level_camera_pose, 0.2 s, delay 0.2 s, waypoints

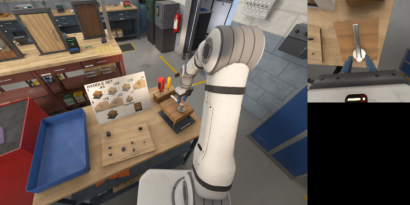R 182 579 558, -1 100 0, 84 0 55, 38. Base. Camera 779, 0 73 68, 100 0 0
R545645390499600500584500555038 B500500500

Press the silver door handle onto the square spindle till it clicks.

R550635382499600501583500555039 B499500500
